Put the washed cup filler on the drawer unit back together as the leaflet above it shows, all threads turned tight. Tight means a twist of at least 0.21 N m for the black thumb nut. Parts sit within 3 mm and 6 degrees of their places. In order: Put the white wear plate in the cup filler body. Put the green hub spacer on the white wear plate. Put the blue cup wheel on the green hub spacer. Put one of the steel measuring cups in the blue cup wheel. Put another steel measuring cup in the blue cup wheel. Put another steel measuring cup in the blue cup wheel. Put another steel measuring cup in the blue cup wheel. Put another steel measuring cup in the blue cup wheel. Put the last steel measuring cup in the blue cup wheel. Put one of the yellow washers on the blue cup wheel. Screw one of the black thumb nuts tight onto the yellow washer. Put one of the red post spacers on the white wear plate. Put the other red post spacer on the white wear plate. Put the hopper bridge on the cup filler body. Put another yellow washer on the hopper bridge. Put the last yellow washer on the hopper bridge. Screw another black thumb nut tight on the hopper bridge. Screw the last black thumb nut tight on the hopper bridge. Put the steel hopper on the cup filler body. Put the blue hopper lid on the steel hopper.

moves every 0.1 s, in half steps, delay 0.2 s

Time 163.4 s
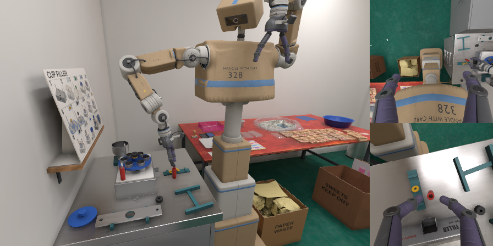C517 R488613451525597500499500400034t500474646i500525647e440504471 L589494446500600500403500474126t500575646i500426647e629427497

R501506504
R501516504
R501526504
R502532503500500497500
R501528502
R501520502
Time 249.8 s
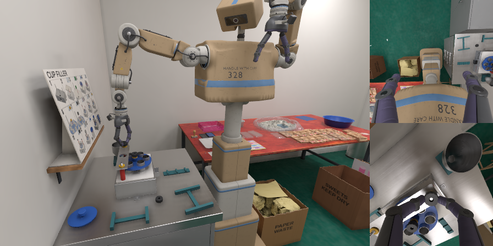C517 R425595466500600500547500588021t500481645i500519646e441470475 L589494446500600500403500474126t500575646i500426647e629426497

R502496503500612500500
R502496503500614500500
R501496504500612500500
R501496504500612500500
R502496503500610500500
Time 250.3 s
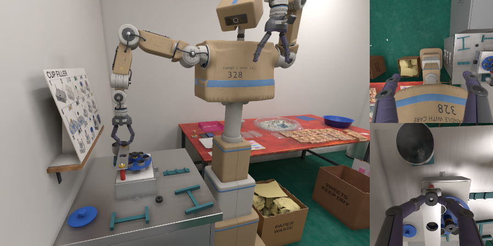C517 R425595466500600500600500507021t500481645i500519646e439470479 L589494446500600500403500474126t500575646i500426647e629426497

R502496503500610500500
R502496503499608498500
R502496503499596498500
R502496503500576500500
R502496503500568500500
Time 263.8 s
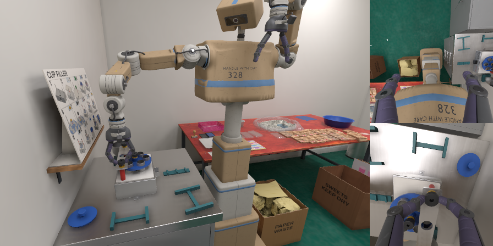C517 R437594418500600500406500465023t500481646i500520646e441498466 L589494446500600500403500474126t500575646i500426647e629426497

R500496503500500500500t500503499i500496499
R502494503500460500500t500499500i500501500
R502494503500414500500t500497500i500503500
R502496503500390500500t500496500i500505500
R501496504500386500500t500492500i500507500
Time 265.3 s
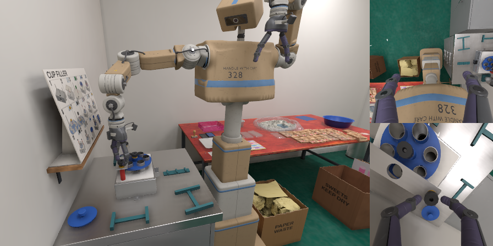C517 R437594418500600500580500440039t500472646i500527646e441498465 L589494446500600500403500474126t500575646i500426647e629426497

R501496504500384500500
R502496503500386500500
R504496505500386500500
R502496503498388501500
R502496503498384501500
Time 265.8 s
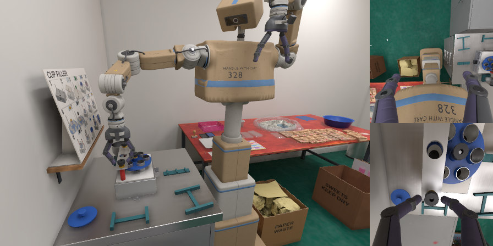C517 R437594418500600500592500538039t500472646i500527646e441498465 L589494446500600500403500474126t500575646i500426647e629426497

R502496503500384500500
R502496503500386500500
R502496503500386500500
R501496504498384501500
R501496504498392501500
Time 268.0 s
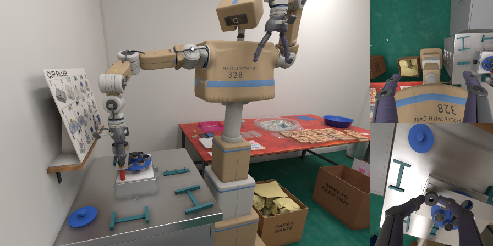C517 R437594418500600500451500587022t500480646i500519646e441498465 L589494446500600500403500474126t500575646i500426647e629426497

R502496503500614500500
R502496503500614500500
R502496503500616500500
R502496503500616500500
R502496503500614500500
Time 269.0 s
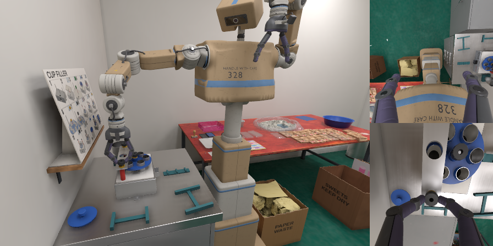C517 R437594418500600500598500518022t500480646i500519646e441497465 L589494446500600500403500474126t500575646i500426647e629426497

R502496503500616500500
R502496503500614500500
R502496503498614501500
R502496503498612501500
R502496503500614500500
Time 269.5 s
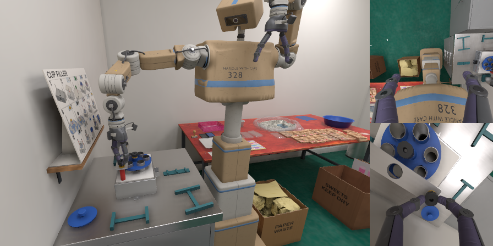C517 R437594418500600500566500425022t500480646i500519646e441498465 L589494446500600500403500474126t500575646i500426647e629426497

R502496503499616498500
R502496503500614500500
R502496503500616500500
R502496503500614500500
R502496503498614501500
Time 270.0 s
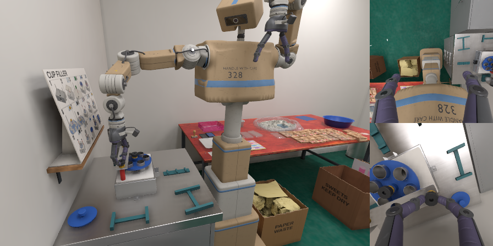C517 R437594418500600500471500404022t500480646i500519646e441498466 L589494446500600500403500474126t500575646i500426647e629426497

R501496504498606501500
R501496504500568500500
hold
hold
hold
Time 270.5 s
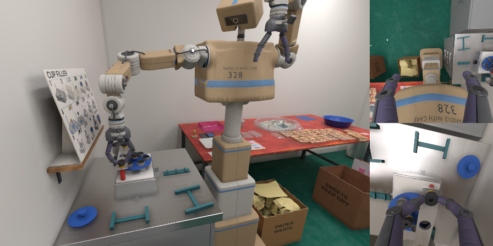C517 R437594418500600500407500464022t500480646i500519646e441498466 L589494446500600500403500474126t500575646i500426647e629426497

R502496503498504501500t500507498i500490497
R502496503498500501500t500501500i500499500
R502496503500458500500t500498500i500502500
R502498503500414500500t500496500i500504500
R502498503500390500500t500493500i500507500
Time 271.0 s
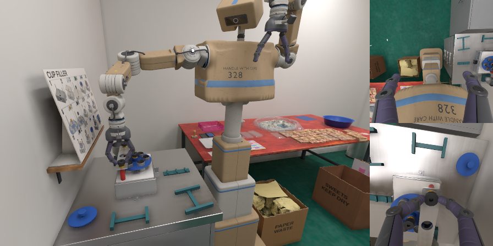C517 R437594418500600500407500463024t500479646i500520647e441498466 L589494446500600500403500474126t500575646i500426647e629426497

R501496504500384500500t500493500i500507500
R502496506500384500500t500496500i500504500
R502496503500384500500t500499500
R502496503500386500500
R502496503500384500500
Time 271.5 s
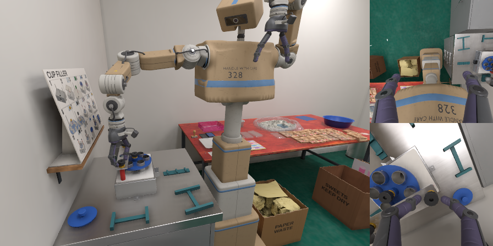C517 R437594418500600500489500401040t500471646i500528647e441498466 L589494446500600500403500474126t500575646i500426647e629426497

R501496504500384500500
R502496503500382500500
R502496503500384500500
R504498505500384500500
R502498506498384501500
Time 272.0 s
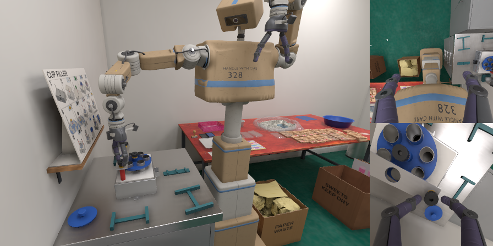C517 R437594418500600500580500440039t500472646i500528647e441498465 L589494446500600500403500474126t500575646i500426647e629426497

R502496503498384501500
R502496503500386500500
R502496503500382500500
R502496503500386500500
R502496503498384501500
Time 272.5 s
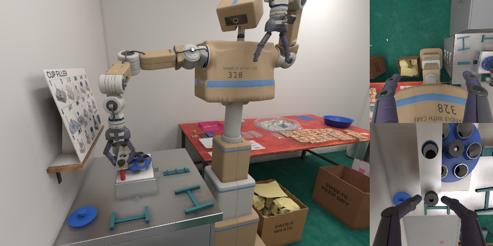C517 R437594418500600500596500528039t500472646i500528647e441498465 L589494446500600500403500474126t500575646i500426647e629426497

R502498503498386501500
R501496504500382500500
R502496503500384500500
R502496503500384500500
R501496504498384501500
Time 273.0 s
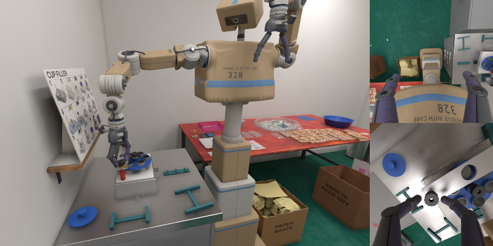C517 R437594418500600500524500597039t500472646i500528647e441498465 L589494446500600500403500474126t500575646i500426647e629426497

R502498503498392501500
R502496503500430500500
R502496503500474500500
hold
Rt500505500i500495500
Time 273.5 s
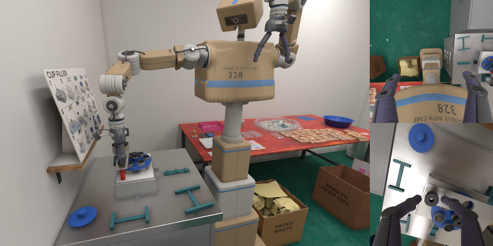C517 R437594418500600500445500584039t500472646i500528647e441498465 L589494446500600500403500474126t500575646i500426647e629426497

hold
Rt500505500i500495500
Rt500505500i500495500
Rt500505500i500495500
Rt500505500i500495500
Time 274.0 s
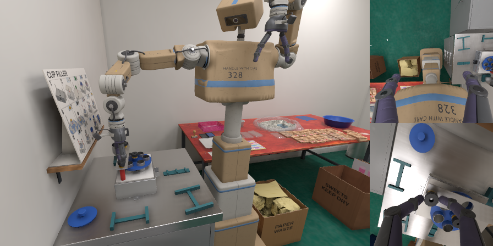C517 R437594418500600500445500583029t500477646i500523647e441498465 L589494446500600500403500474126t500575646i500426647e629426497

Rt500503499i500495498
Rt500508497i500488495
Rt500512495i500481492
Rt500513495i500481493
R502496503500508500500t500513495i500480493
R502496503500546500500
R502496503500586500500i500481493
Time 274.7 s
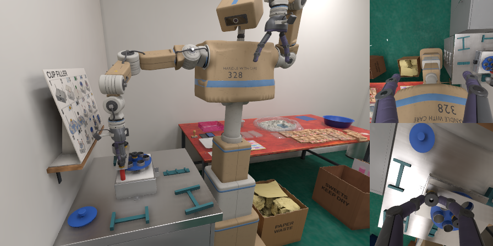C517 R437594418500600500445500584023t500480646i500520646e441498465 L589494446500600500403500474126t500575646i500426647e629426497

R502496503500608500500
R502496503500614500500
R502496503500616500500
R502496503500614500500
R502496503500614500500
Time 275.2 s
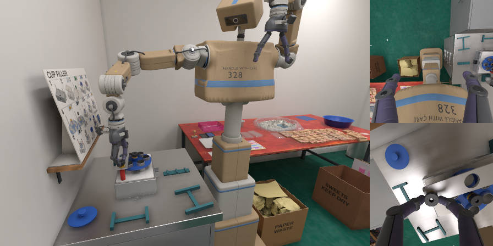C517 R437594418500600500534500594023t500480646i500520646e441498465 L589494446500600500403500474126t500575646i500426647e629426497

R502496503500614500500
R502496503500616500500
R502496503500614500500
R502496503500616500500
R502496503500614500500
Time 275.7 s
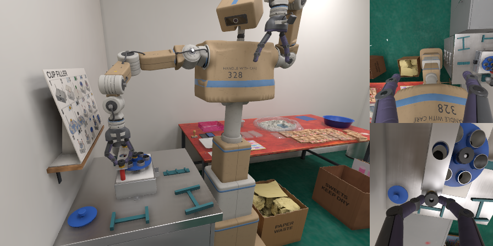C517 R437594418500600500595500530023t500480646i500520646e441498465 L589494446500600500403500474126t500575646i500426647e629426497

R502496503500614500500
R502496503500614500500
R502496503500614500500
R502496503500616500500
R502496503500614500500
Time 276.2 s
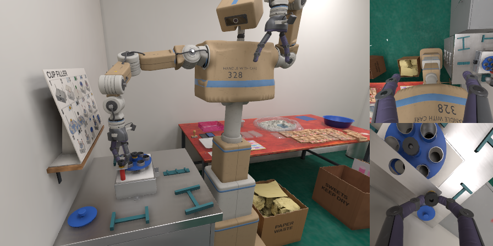C517 R437594418500600500567500426023t500480646i500520646e441499466 L589494446500600500403500474126t500575646i500426647e629426497

R502496503500614500500e502498499
R502496503500616500500
R502496503500616500500
R502496503500614500500
R502496503500614500500
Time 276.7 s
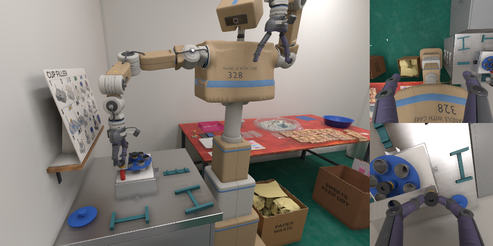C517 R437594418500600500471500404022t500480646i500519646e441499465 L589494446500600500403500474126t500575646i500426647e629427497

R502496503498616501500
R502496503498606501500
R502496503500570500500
hold
hold
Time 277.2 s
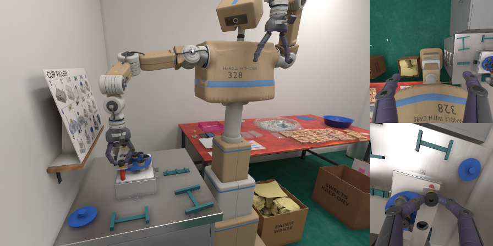C517 R437594418500600500408500461022t500480646i500519646e441499466 L589494446500600500403500474126t500575646i500426647e629427497

hold
R502496503498504501500t500510497i500486495
R502496503498500501500t500503499i500495499
R502496503500462500500t500499500i500501500
R502496503500420500500t500497500i500503500
R502496503500398500500t500495500i500505500
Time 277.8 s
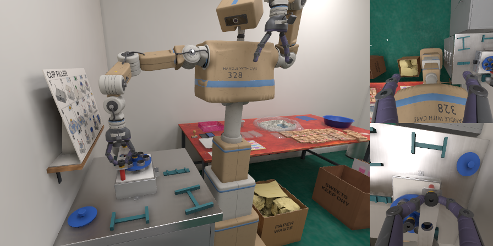C517 R437594418500600500406500466023t500480646i500520646e441499466 L589494446500600500403500474126t500575646i500426647e629427497

R501496504500394500500t500493500i500506500
R500496507500392500500
R502496506500394500500t500498500
R502496503500394500500i500501500
R502496503500392500500
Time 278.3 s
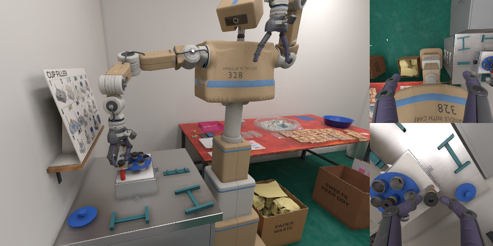C517 R437594418500600500463500407038t500472646i500527647e441499466 L589494446500600500403500474126t500575646i500426647e629427497

R501496504500392500500
R501496504498392501500
R502496503498394501500
R502496503500394500500
R502496503500392500500
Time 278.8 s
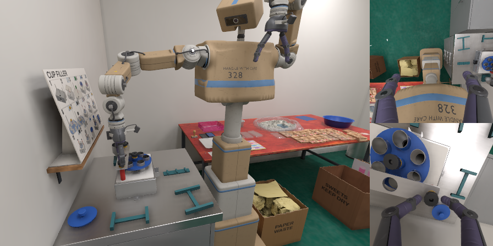C517 R437594418500600500562500422039t500472646i500528647e441498466 L589494446500600500403500474126t500575646i500426647e629427497

R504496505500392500500
R501496504498394501500
R502496503498392501500
R502496503501394502500
R502496503501394502500
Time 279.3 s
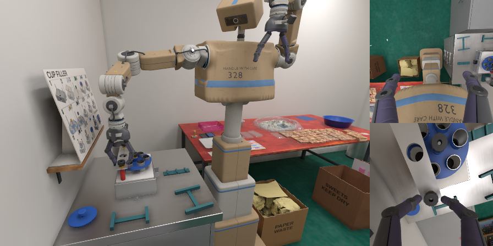C517 R437594418500600500600500498039t500472646i500528647e441498466 L589494446500600500403500474126t500575646i500426647e629427497

R502496503500394500500
R501496504500396500500
R501496504498394501500
R502496503498392501500
R504496505500392500500
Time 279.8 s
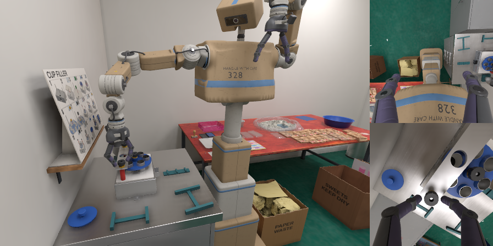C517 R437594418500600501552499586039t500472646i500528647e441498465 L589494446500600500403500474126t500575646i500426647e629427497

R502496503500392500500
R502496503500392500500
R502496503500400500500
R502496503500436500500
R501496504
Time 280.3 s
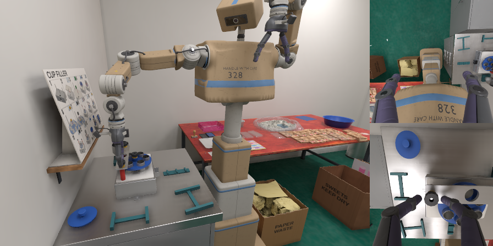C517 R437594418500600500467500595039t500472646i500528647e441498465 L589494446500600500403500474126t500575646i500426647e629427497

hold
Rt500505500i500495500
hold
Rt500505500i500495500
Rt500505500i500495500
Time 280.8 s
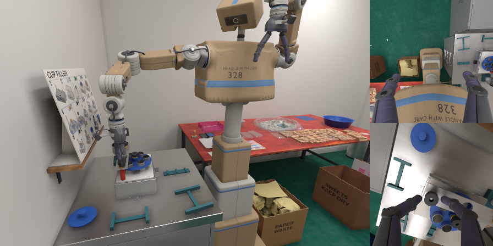C517 R437594418500600500442500582034t500474646i500525647e441498465 L589494446500600500403500474126t500575646i500426647e629427497

Rt500505500i500495500
Rt500501500i500498500
Rt500505498i500492497
Rt500510496i500485494
R502496503500506500500t500514495i500480492
R502496503500544500500
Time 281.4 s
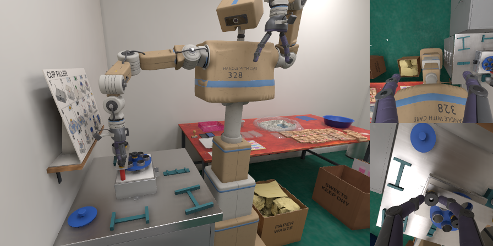C517 R437594418500600500443500582025t500479646i500520646e441498465 L589494446500600500403500474126t500575646i500426647e629427497

R502496503498588501500
R502496503498610501500i500481493
R502496503500612500500
R502496503500614500500
R502496503500618500500
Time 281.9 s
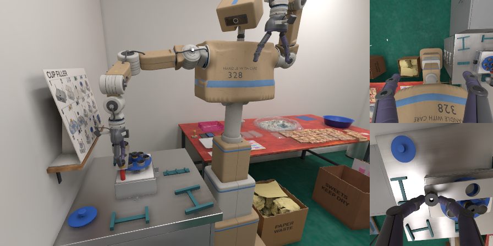C517 R437594418500600500510500599023t500480646i500520646e441498465 L589494446500600500403500474126t500575646i500426647e629427497

R502496503500616500500
R502496503500616500500
R502496503500616500500
R502496503500616500500
R502496503500618500500
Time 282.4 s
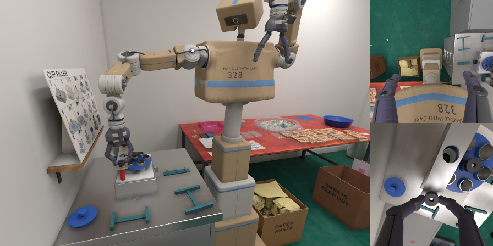C517 R437594418500600500586500551023t500480646i500520646e441499465 L589494446500600500403500474126t500575646i500426647e629427497

R502496503500616500500
R502496503498616501500e500496497
R502496503498616501500
R502496503499616498500
R502496503499616498500
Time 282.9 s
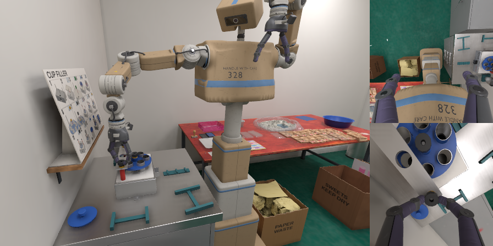C517 R437594418500600500588500452023t500480646i500520646e441499465 L589494446500600500403500474126t500575646i500426647e629426497

R502496503500616500500
R502496503500616500500
R502496503500618500500
R502496503500614500500
R502496503500616500500
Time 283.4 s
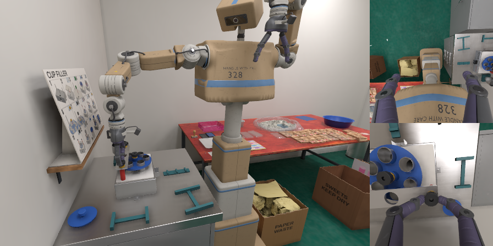C517 R437594418500600500503500400023t500480646i500520646e441498465 L589494446500600500403500474126t500575646i500426647e629426497

R502496503500616500500
R502496503498616501500
R502496503498608501500
R502496503500568500500
R502496503499528498500
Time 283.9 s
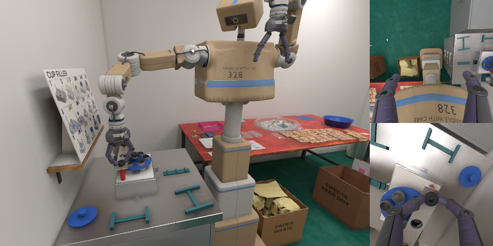C517 R437594418500600500416500446023t500480646i500520646e441499465 L589494446500600500403500474126t500575646i500426647e629426497

hold
hold
R502496503500504500500t500510496i500486495
R502496503500500500500t500503499i500495499
R502496503500462500500t500499500i500501500
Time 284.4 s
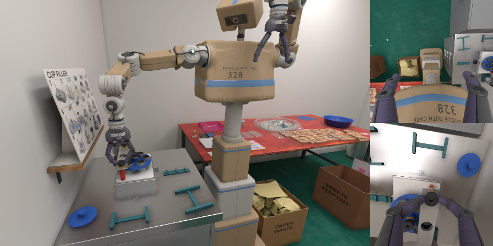C517 R437595418500600500406500465023t500480646i500520646e441499466 L589494446500600500403500474126t500575646i500426647e629426497

R502496503498418501500t500497500i500503500
R502496503498396501500t500495500i500505500
R502496506501392502500t500494500i500506500
R502496506501392502500i500504500
R501496504500392500500
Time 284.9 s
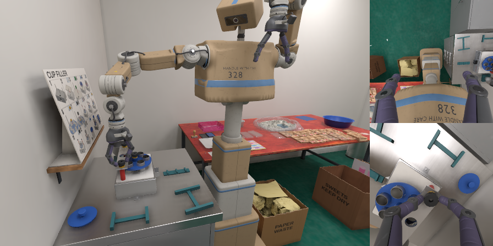C517 R437594418500600500440500420032t500475646i500524646e441499466 L589494446500600500403500474126t500575646i500426647e629426497

R501496504500390500500
R501496504500390500500
R502496503500390500500
R502496503500392500500
R502496503500392500500
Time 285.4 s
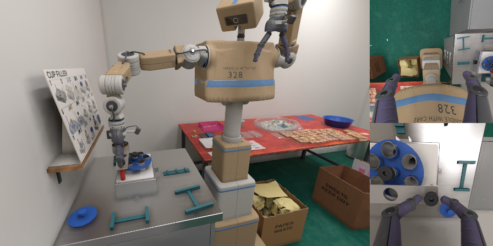C517 R437594418500600500533500405038t500472646i500527646e441499466 L589494446500600500403500474126t500575646i500426647e629426497

R501496504500390500500
R501498504500392500500
R502496503498394501500
R504496505498392501500
R502496506500392500500
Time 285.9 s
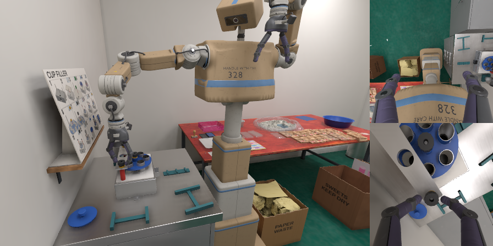C517 R437594418500600500599500484038t500472646i500527646e441498465 L589494446500600500403500474126t500575646i500426647e629426497

R502496503500392500500
R502496503500390500500
R502496503498390501500
R502496503498390501500
R502496503500390500500
